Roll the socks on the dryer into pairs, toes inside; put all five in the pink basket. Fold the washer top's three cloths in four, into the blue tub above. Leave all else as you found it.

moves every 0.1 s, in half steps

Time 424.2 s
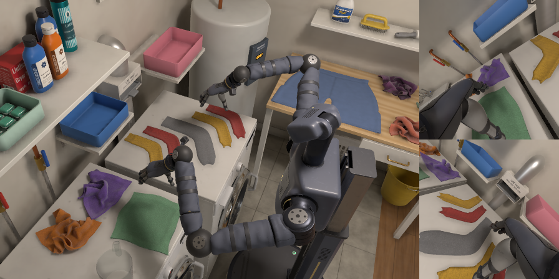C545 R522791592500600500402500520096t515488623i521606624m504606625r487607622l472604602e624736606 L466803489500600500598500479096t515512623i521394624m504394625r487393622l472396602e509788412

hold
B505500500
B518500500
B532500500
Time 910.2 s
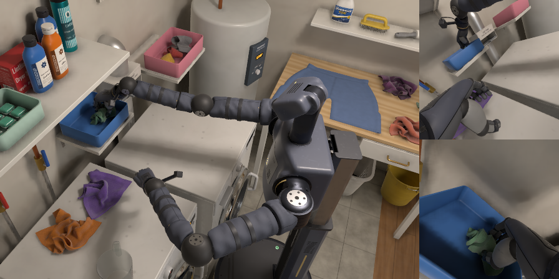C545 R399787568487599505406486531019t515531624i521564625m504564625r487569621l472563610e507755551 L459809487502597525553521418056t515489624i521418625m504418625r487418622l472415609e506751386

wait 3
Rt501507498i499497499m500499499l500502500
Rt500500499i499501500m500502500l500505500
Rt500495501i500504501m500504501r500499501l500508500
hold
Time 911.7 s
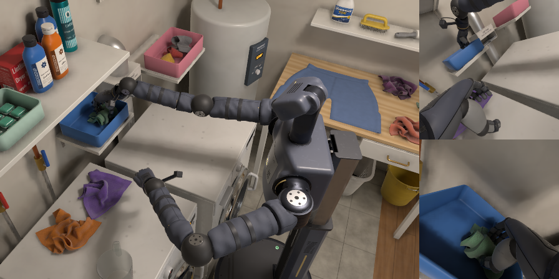C545 R399787568487599505406486531044t515518625i521575626m504578625r488577621l472577610e507756551 L459809487502597525553521418056t515489624i521418625m504418625r487418622l472415609e506751386

Rr500502500
Rt500496500i500504500m500504500r500504500l500504500
Ri500504500r500505500
R500498500m500501500
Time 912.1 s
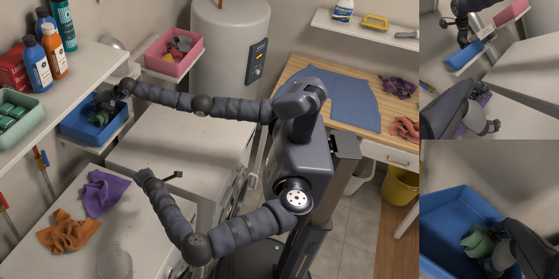C545 R399787568487599505406486531052t515514625i521579626m504583625r488583621l472582610e507756551 L459809487502597525553521418056t515489624i521418625m504418625r487418622l472415609e506751386

Rm500498500r500500501
Rt500496500i500504500m500501500r499501501l501504499
Rt500495500i500505500m500502500
Ri500504500r500502500
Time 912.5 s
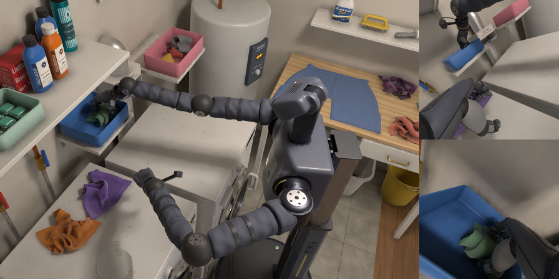C545 R399787568487599505406486531058t515510625i521584626m504583625r487584622l473586609e507755551 L459809487502597525553521418056t515489624i521418625m504418625r487418622l472415609e506751386

hold
Rt500496500i500504500m500504500r500504500l500504500
Rt500496500m500505500r500504500
hold
hold
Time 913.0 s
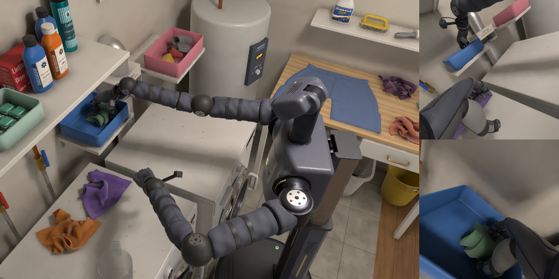C545 R399787568487599505406486531067t515506625i521588626m504588625r488589622l473590609e507755551 L459809487502597525553521418056t515489624i521418625m504418625r487418622l472415609e506751386

Rt500496500i500504500m500503500r500504500l500503499
R500498500
hold
hold
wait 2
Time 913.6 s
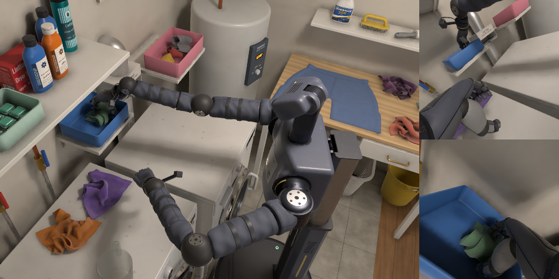C545 R399787568487599505406486531074t515502625i521591626m504591625r487592622l473593608e507755551 L459809487502597525553521418056t515489624i521418625m504418625r487418622l472415609e506751386

R500486498500500502500m500499500r500495500l500496501
R500470498500500504500t500505500i500498500m500498500r500494500l500495501
R498462498502500506500t500499500i500501500m501500500r500496500l500497501
R498462498503500508500t500504500i500498500m500499500r500498500l500499500
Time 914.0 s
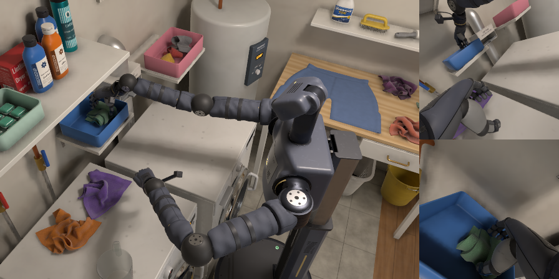C545 R398781567483598506407482531072t515504625i521591626m504590625r488587622l473589609e507755551 L459809487502597525553521418056t515489624i521418625m504418625r487418622l472415609e506751386

R498466496503500510500t500501500i500498500m500497500r500497500l500497500
R496474496503498510500t500507500i500491500m500491500r500492500l500495500
R496478496503498510500t500510500i500489500m500488500r500495500l499495500
R496480498503498510500t500510500i500489500m500488500r500493500l499491500
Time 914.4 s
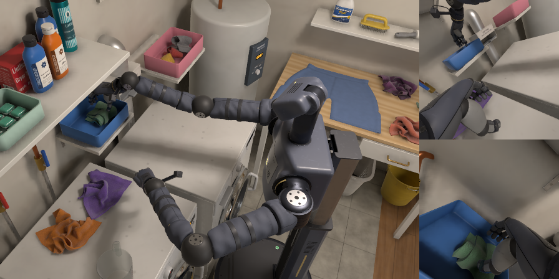C545 R397775566476597507408475530054t515512625i521581626m504580625r488581622l473583609e508758552 L459809487502597525553521418056t515489624i521418625m504418625r487418622l472415609e506751386

R498484498503498508500t500509500i500489500m500488500r500489500l500488500
R498488498502498506500t500509500m500495500l500495500
Rt500509500i500494500m500495500r500494500l500495500
R500498500t500504500i500496500r500498500
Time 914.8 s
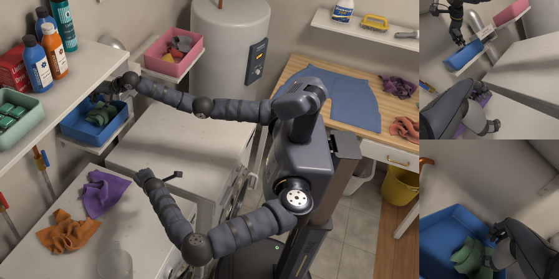C545 R396773566472596508409471528034t515522625i521572626m504571625r488570622l472573609e508760552 L459809487502597525553521418056t515489624i521418625m504418625r487418622l472415609e506751386

Rm500499500
Rt500506498i500495499m500497499
R500500498t500505500i500495500m500496500r500496500l500496500
R493506490500500502500t500504499i500498499m500499500
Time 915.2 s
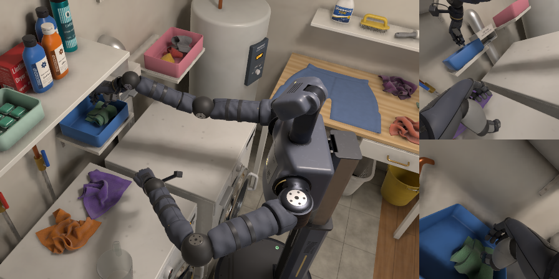C545 R396773566472596508409471528025t515527624i521566625m504567625r488568622l472570609e508760552 L459809487502597525553521418056t515489624i521418625m504418625r487418622l472415609e506751386

R489514483t500501500i500498500m500498500
R487518481502500502500t500504500i500495500m500495500r500495500l500495500
R487522483t500503500i500497500m500495500
R491524491t500503500i500497500m500496500
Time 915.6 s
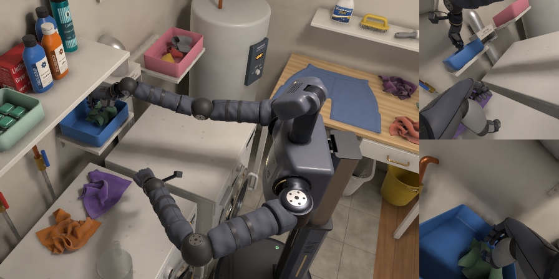C545 R393777562471595509409470528018t515530624i521562625m504563625r488563622l472565609e507759549 L459809487502597525553521418056t515489624i521418625m504418625r487418622l472415609e506751386

R498524498m500499500
R500526502t500506498i500496499m500499499
R498526502498500498500t500501500i500499500m500499500r500496500l500496500
R498522502t500504499i500498500m500498500r500495500l500495500
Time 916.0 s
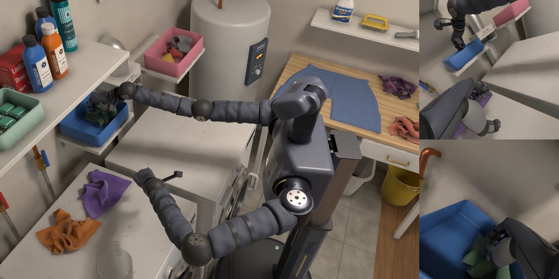C545 R393783562472596508409471528013t515533623i521560625m504562625r488560622l472562609e507761549 L459809487502597525553521418056t515489624i521418625m504418625r487418622l472415609e506751386

R498518498t500507498i500497499m500497499
R498516500t500499500i499500500m500501500
R498510502t499496502i500502501m500501501r500504500l500504500
R498508502i500503501
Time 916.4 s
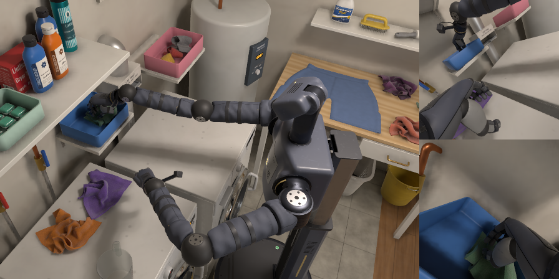C545 R392786563472596508409471528013t515533624i521560625m504561625r488560622l472561609e507761549 L459809487502597525553521418056t515489624i521418625m504418625r487418622l472415609e506751386

R498508500t500498501
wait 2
Rt500499500
hold
R500498500t500497500i500502500m500502499r500502500l500502500
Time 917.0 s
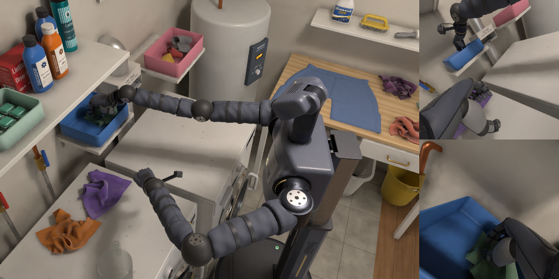C545 R392787563472596508409471528014t515532624i521561625m504561626r488562622l472564609e507760548 L459809487502597525553521418056t515489624i521418625m504418625r487418622l472415609e506751386

R502484502502502498500t500497500
R504468502504502498500t500494500i500504500m500504500r500504500l500504500
R508462503506502496500t500496500
R511462507508502493500t500496500i500504500m500504500r500504500l500504500
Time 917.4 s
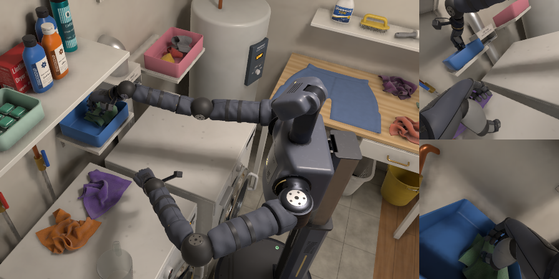C545 R393780563475596512408472529023t515527624i521565625m504565625r488566622l472568609e507758548 L459809487502597525553521418056t515489624i521418625m504418625r487418622l472415609e506751386

R515470517511504491500t500497500i500504500m500504500r500504500l500504500
R520484527515506489500t500497500i500504500m500504500r500504500l500504500
R520490533517504489500t500495500i500505500m500505500r500505500l500505500
R520494531515504489500
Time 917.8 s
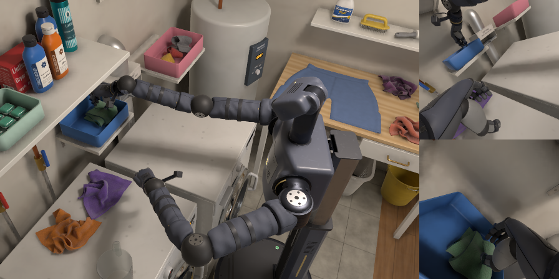C545 R398777570483596524407476529033t515523624i521571625m504571625r487571622l472573609e507755549 L459809487502597525553521418056t515489624i521418625m504418625r487418622l472415609e506751386

R513506519509504489500
R507518508505502492500
R504530500504500494500
R502538500502500494500
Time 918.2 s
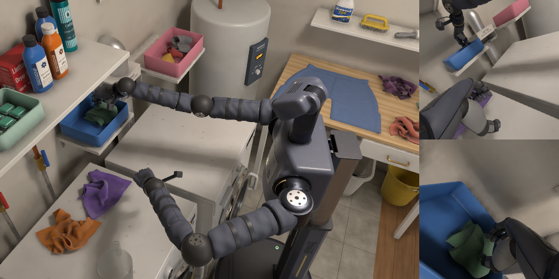C545 R400781571489595528406481529036t515521624i521572625m504572625r487573622l472574609e507755549 L459809487502597525553521418056t515489624i521418625m504418625r487418622l472415609e506751386

R500534502
R500524502500500498500
R502516500
hold
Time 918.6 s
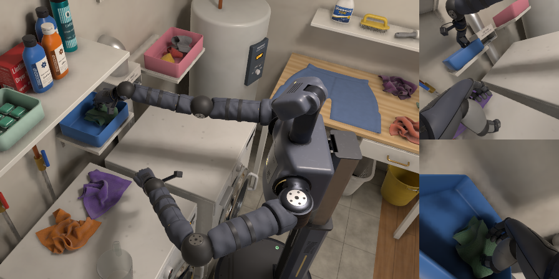C545 R400786572491596528406482529036t514522624i521572625m504572625r487573622l472574609e506755548 L459809487502597525553521418056t515489624i521418625m504418625r487418622l472415609e506751386

hold
hold
R500488498498500504500t501499501i500501500m500501500r500501500l500501500
R500476496499498508500t501498501i500502500l500502500
R502464496497498512500
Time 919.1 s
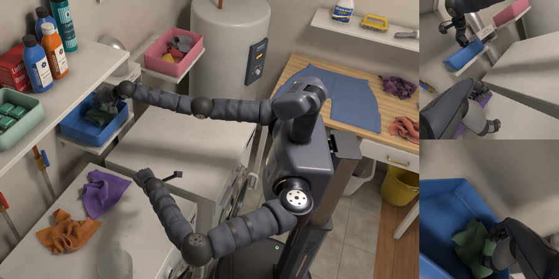C545 R399783571488595527406480529037t515521625i521573625m504573625r487573622l472575609e507758550 L459809487502597525553521418056t515489624i521418625m504418625r487418622l472415609e506751386

R502456496495496516500m500502500r500501500
R502454494495496518500
R503454492495494518500t500499499i500501500m500502500r500502500l500502500
R511454487494492521500
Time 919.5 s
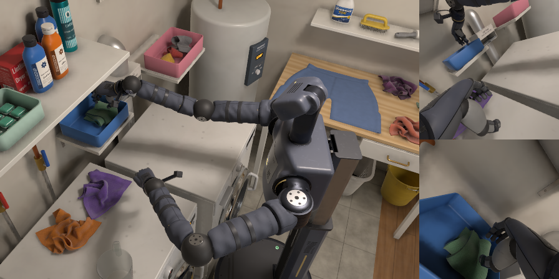C545 R399773570474594523409468526040t515520625i521574625m504575625r487575622l472577609e509765553 L459809487502597525553521418056t515489624i521418625m504418625r487418622l472415609e506751386

R519454483494490525500t500498500i500502500m500502500r500502500l500502500
R529454480494488527500t500498500m500501500
R534454475494486527500t500498500i500502500m500502500r500502500l500502500e526552526
R532462478494488523500
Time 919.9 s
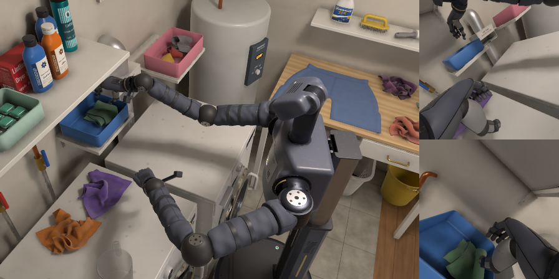C545 R405763565454588516415452520044t515517624i521576625m504577625r487577622l472579609e514776558 L459809487502597525553521418056t515489624i521418625m504418625r487418622l472415609e506751386

R525472482495490516500t500499500
R513484491
hold
R500500500500500500500
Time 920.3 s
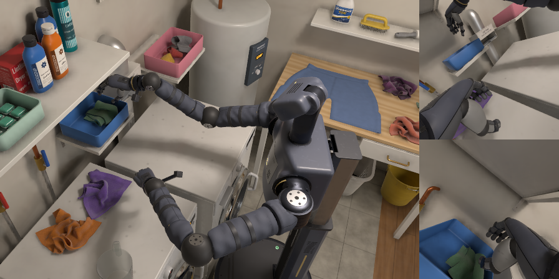C545 R408759562447584512418446518046t515517624i521577625m504578625r487578622l472580609e516780560 L459809487502597525553521418056t515489624i521418625m504418625r487418622l472415609e506751386

hold
R504502498 L500500500t500499500i500501500l500501500
R519506485498498498500 L492502497500496500500
R538510471498498496500m500499500l500499500 L481506491500492500500t500498500r500501500l500501500
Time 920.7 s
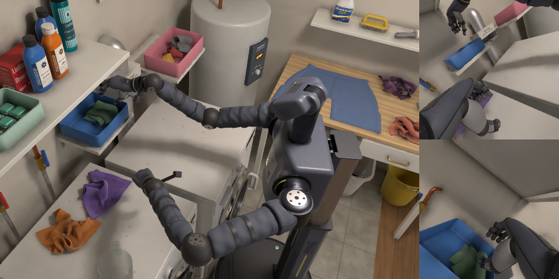C545 R411760560448585510417447517046t515517624i521577625m504578625r487578622l472580609e517782560 L457809487501597525555521419055t515488624i521418625m504418625r487418622l472416609e506751386

R557514458498496494500 L473510488498490502500t500499500m500501500e496492506
R568520449495494492500t500501500m501500500r500499500 L467512484496488502500m499500500l500501500
R568524447495496490500i500499500m500499500 L459512483496486502500t500495500i500503500m500501500r500501500
R562530443495496488500 L454516481496484502500t500498500i500502500m500502500r500502500l500502500
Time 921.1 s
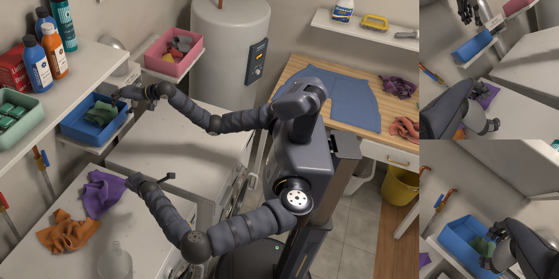C545 R425765549452588507414452516044t515517624i521577625m504577625r487577622l472579609e522791559 L449812483498597523562519424051t515485624i521420625m504419625r487419622l472417609e506750387

R552542440493496486500 L450518478496482502500t500496500i500502500
R540552439493496484500t500501500 L448518478496480502500t500501500m500502500
R529562438493496484500 L450516480496482502500
R522568440493496486500i500499500l500499500e517526487 L454514481496484502500t500500501r500501500l500501500
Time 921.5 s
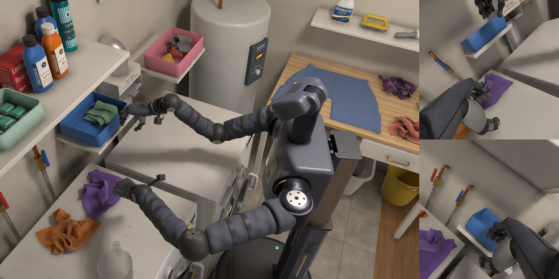C545 R434777535462592500409462516043t515518624i521576625m504576625r487577622l472579609e526798554 L438816478493598520572518433049t515485624i521421625m504421625r487420622l472419609e504752390

R516572443495496486500e516516505 L454514481496484502500t500500501i500501500m500501500
R512576449495498484500e515512509 L457516483496484500500t500499500r500501500l500501500
R506580451495498484500e514518493 L456516481496484500500t500494499i500503500m500502500
R501582456495498486500e511516489 L454516481496482502500t500499499i499500500m500501500r500502500l500501500
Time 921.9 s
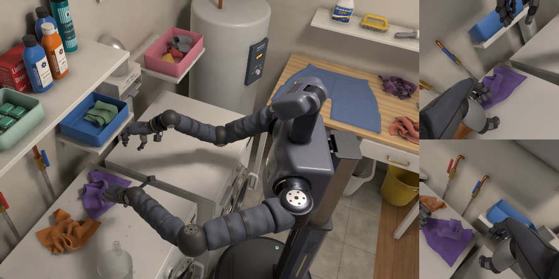C545 R437795523472596496405473515043t515518624i521575625m504576625r487577622l472578609e529802554 L428820474491598516580517442044t515482624i521423625m504422625r487421622l472420609e503753394

R493582460495498486500e510512493 L454514481496482502500t500495499i500502500m500501500
R490586467495498486500e506504504 L456512481496484502500t500501500i500501500l500502500
R490588471495498488500e506504502 L461512485496486502500m500502500
R490586477495498488500e505508492 L465512487496488500500m500501500r500501500
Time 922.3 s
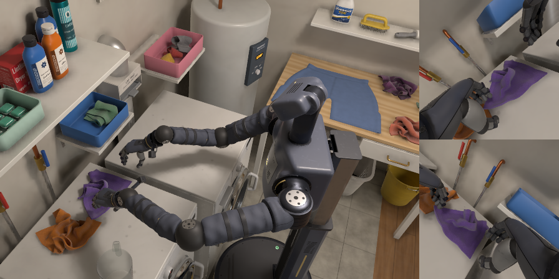C545 R435814516482598493403483515043t515518624i521575625m504576625r487577622l472578609e531804553 L418823470488599512586516451043t515482624i521424625m504423625r487423622l472421609e501755400

R492572479497498490500e502504494 L473510488498490500500t500496500i500502500m500501500
R495552482498498494500e498496504 L479506492498494500500t500501500i500501500
R497526492e498496506 L490502495t500501500m500501500
Re498498502 L498500500500498502500t500502500
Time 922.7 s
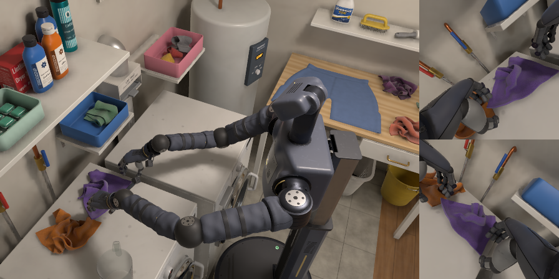C545 R434824513486599491402488514043t515518624i521575625m504576625r487577622l472578609e531804553 L415824468488599510588515454042t515482624i521425625m504424625r487424622l472422609e501756403

R500500502500500500500
R500498500 L500498500500500500500
hold
hold
hold
